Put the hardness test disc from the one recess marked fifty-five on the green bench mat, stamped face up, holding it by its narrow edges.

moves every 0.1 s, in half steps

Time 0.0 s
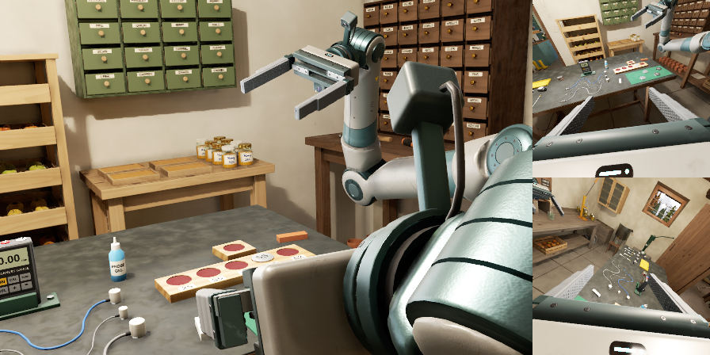C513 R500517487427531439432469566128e558573561 L505543345473538589595498530128e591567275

R503498498 L503498498
R502514506499506496500
R500538519499512491500
R499566534498522482500
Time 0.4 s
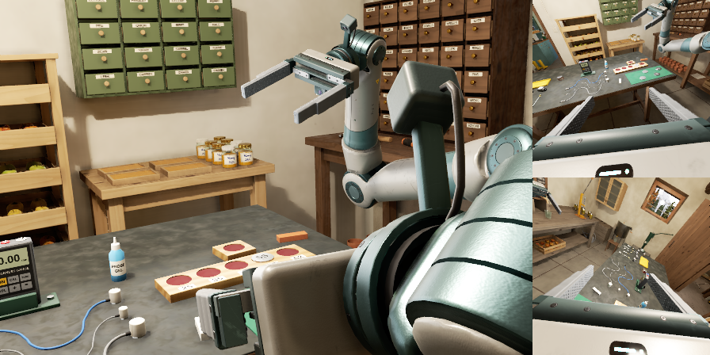C513 R500521489426533442433471568128e558575561 L505543345473538589595498530128e591567275

R497590547499528477500 L503498501
R497602554499534472500
R498610559498536471489e536554496
R499610560499538469500e551544509
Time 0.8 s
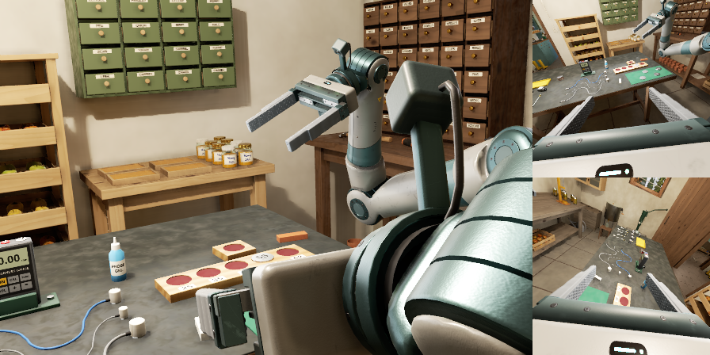C513 R499537497422544455443481580117e560584558 L505543345473538589595498530128e591567275

R500612562499538469491e570534519
R502610561499538469500e579524525
R502612561499538469491e576522522
R502612558499536469500e574514521
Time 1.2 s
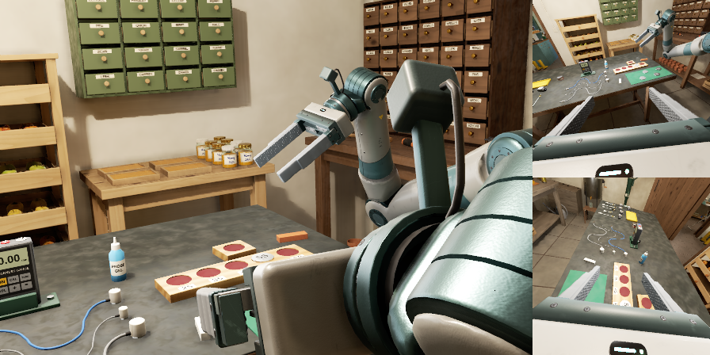C513 R498556507423557471459490591099e572590561 L505543345473538589595498530128e591567276

R501612557499536469491e568512520
R500612555498536471500e558512512
R497612554498538471491e556502516
R495612551498538471500e550492518
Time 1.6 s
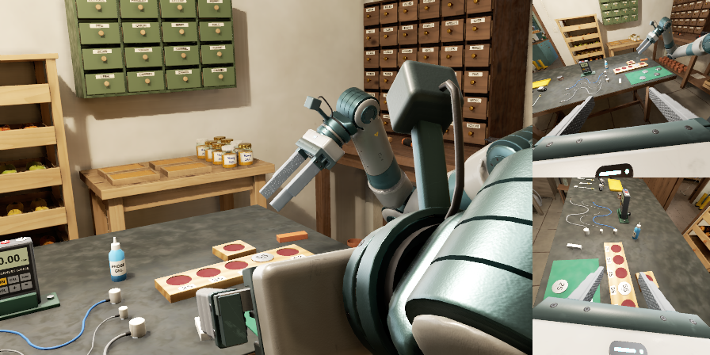C513 R497574516429569485477497597081e582593564 L505543345473538589595498530128e591567276

R493610545499536469500e537488516
R492598536500532474500e521488510
R489582524500526478500
R490556514500520486500
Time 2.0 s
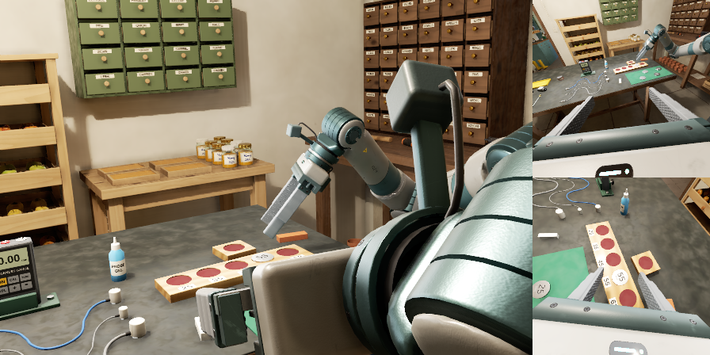C513 R495590522438578496494500600081e587592566 L505543345473538588595498530128e591567276

R494530506
R499510503
L503498498
hold
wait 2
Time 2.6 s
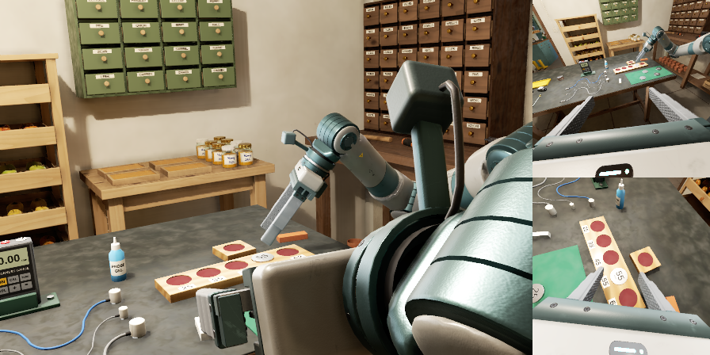C513 R494593523440580498497500600081e587591566 L505543345473538588595498530128e591567276

hold
R503496498
R503494498
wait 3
R502500499500500500487
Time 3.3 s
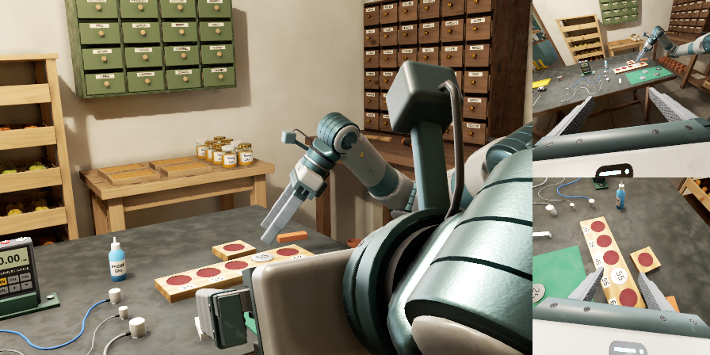C513 R494592522440580498497500600081e587591566 L505543345473538588595498530128e591567276

R493516497
R482534495500500500482
R480548494
R482550498
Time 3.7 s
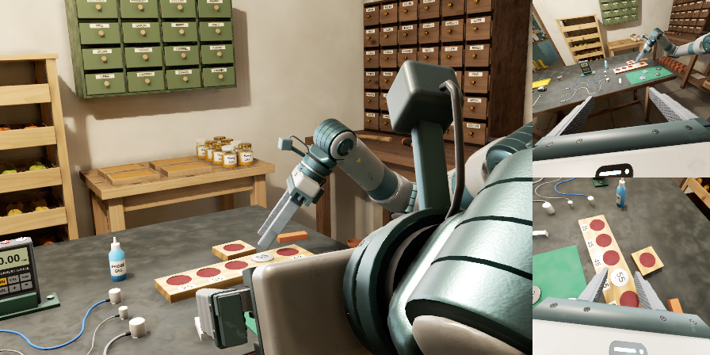C513 R492597522440580498497500600061e587592565 L505543345473538588595498530128e591567276

R491544497
R496534498
R500520500
R502510499
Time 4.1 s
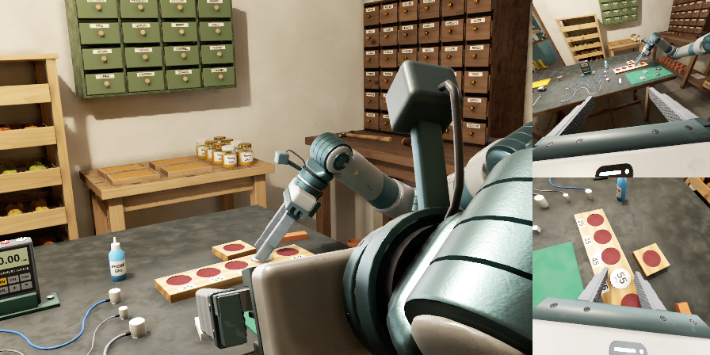C513 R491603522440580498497500600061e589595564 L505543345473538588595498530128e591567276

hold
hold
R502498499500500500460
R502498499500500500460
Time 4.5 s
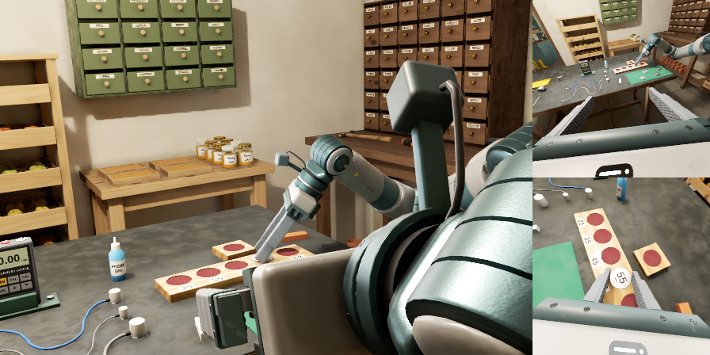C513 R490604522440580498497500600049e590595564 L505543345473538589595498530128e591567276

R503498501500500500460
R502498499500500500490
R502496499500500500490
R502488499500500500490
R503474498
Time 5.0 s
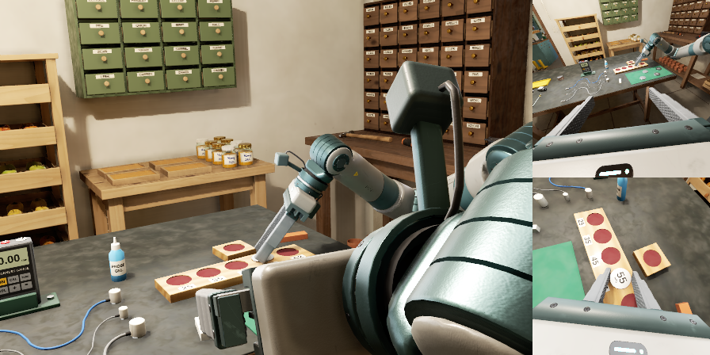C513 R490603522440580498497500600049e589595564 L505543345473538588595498530128e591567276

R502458492
R503450486
R503460486
hold
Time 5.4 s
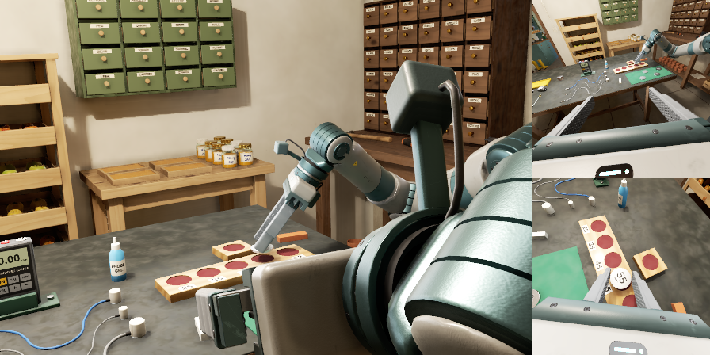C513 R490597520440580499497500600049e586591565 L505543345473538589595498530128e591567276

hold
hold
hold
R503494472500496500500
R503492443500490500500e475468509
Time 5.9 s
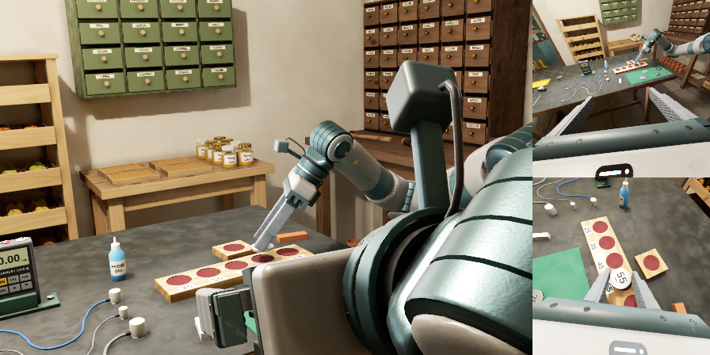C513 R491596518440580498496500600049e585590566 L505543345473538588595498530128e591567276

R504490411500484500500e462450511
R504494392500480500500e453438512
R504502378498478501500e446428509
R504512371498478501500
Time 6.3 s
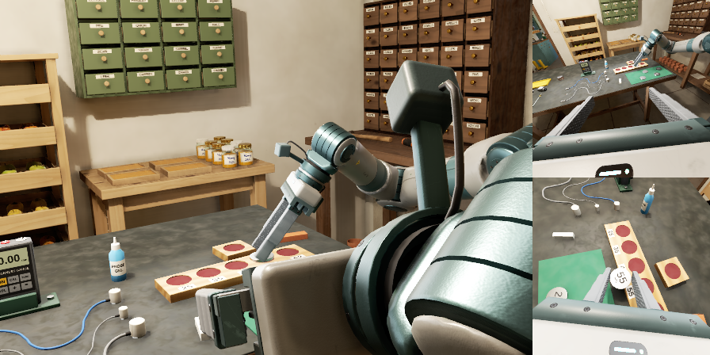C513 R491596501440580492486499599049e578581567 L505543345473538588595498530128e591567276

R506522377498478501500
R507530390497480499500
R506538415497484499500
R506542439
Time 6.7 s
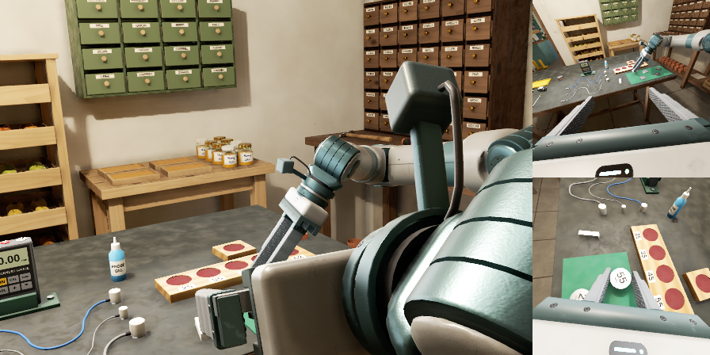C513 R491601484442580486477499597049e569566568 L505543345473538588595498530128e591567276

R505540463e476432499
R504534481e484454498
R503522491500498500500e494476502
Re494490499
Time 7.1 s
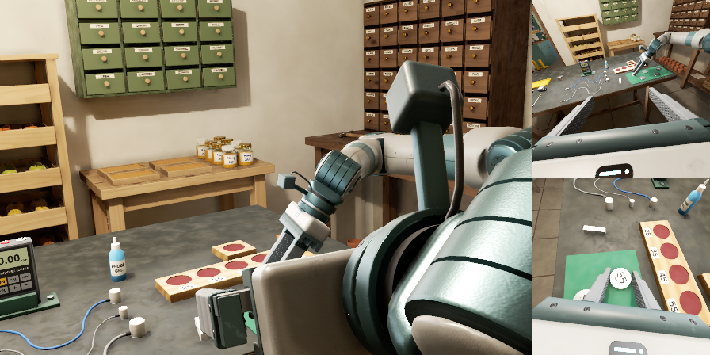C513 R492607481442580485475500597049e566559568 L505543345473538589595498530128e591567276

hold
hold
hold
hold
R503498501500500500513
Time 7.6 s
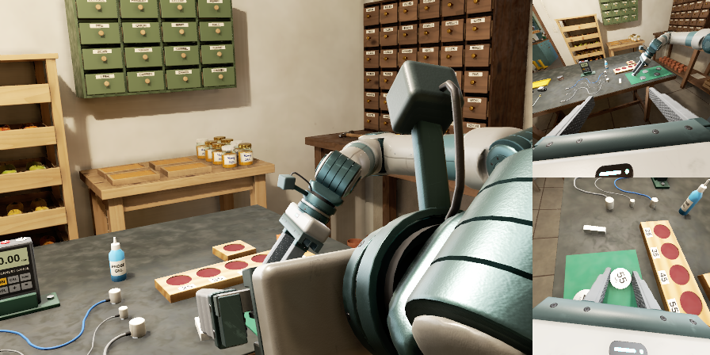C513 R492607481442580485475500597049e566558568 L505543345473538588595498530128e591567276

hold
hold
hold
R504488502
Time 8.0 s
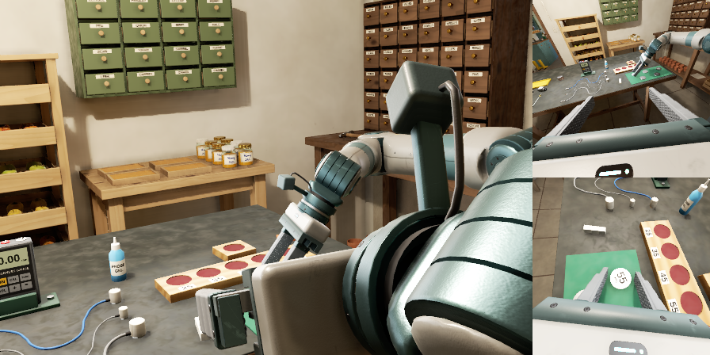C513 R492607480442580485475500597062e565558568 L505543345473538589595498530128e591567276

R506470501
R509444503500500500513
R515420505
R525404505500500500515
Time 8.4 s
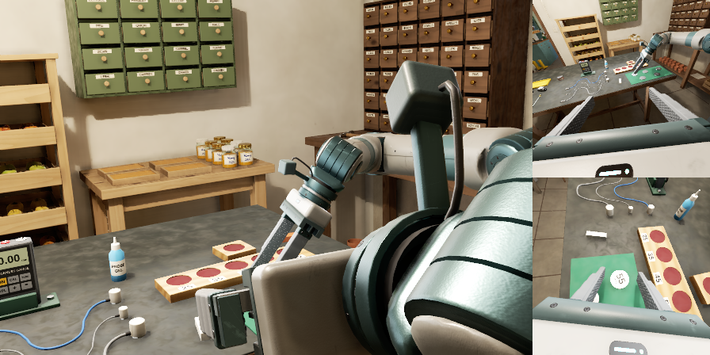C513 R493598481442580485475500597088e565558568 L505543345473538589595498530128e591567276

R530396506
R534398509500500500510
R532408508
R526432507
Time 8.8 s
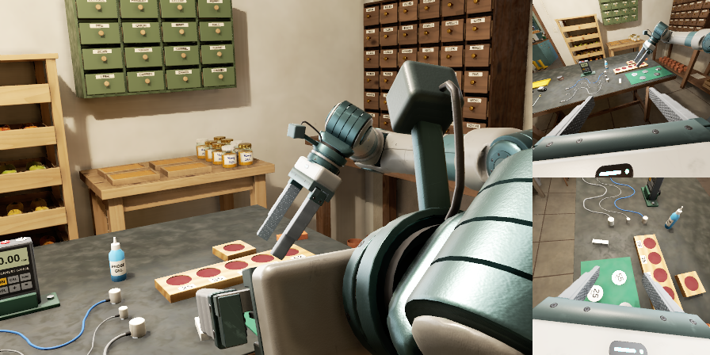C513 R498583482442580485475500597100e565557568 L505543345473538589595498530128e591567276

R517458503
hold
hold
hold
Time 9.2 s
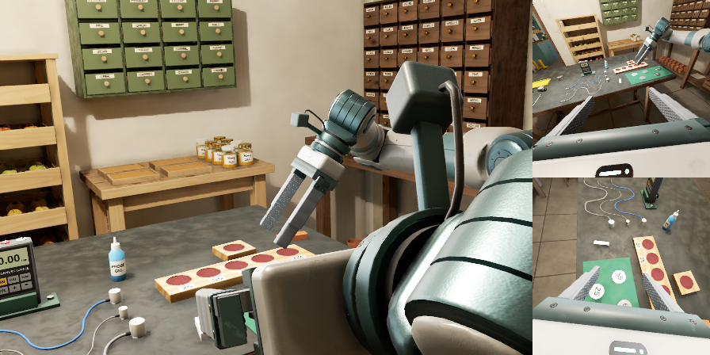C513 R499579483442580485475500597100e564555568 L505543345473538589595498530128e591567276

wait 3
R504500499
hold
hold
R503498501
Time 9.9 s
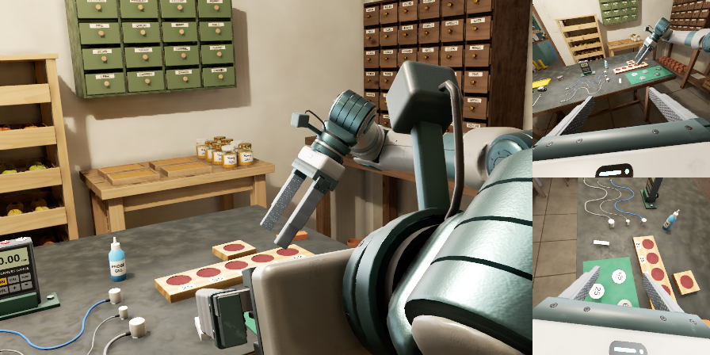C513 R499580483442580485475500597100e564555568 L505543345473538589595498530128e591567276

hold
hold
hold
hold
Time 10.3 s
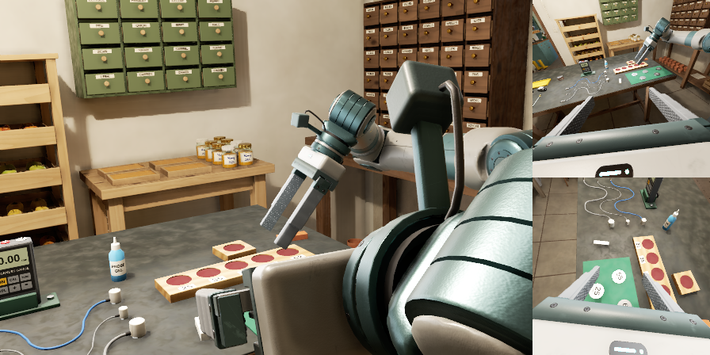C513 R499580483442580485475500597100e565555568 L505543345473538588595498530128e591567276

hold
hold
hold
hold
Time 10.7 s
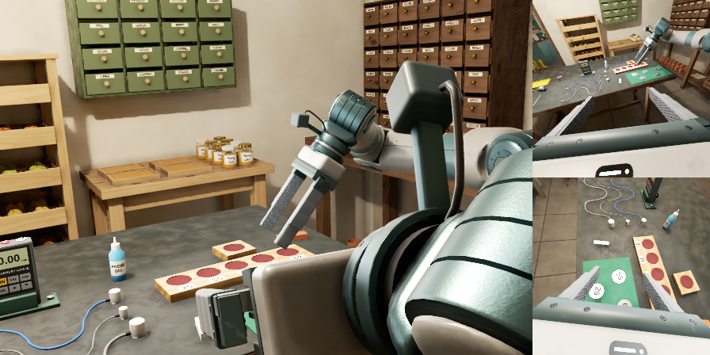C513 R499580483442580485475500597100e565555568 L505543345473538588595498530128e591567276

done
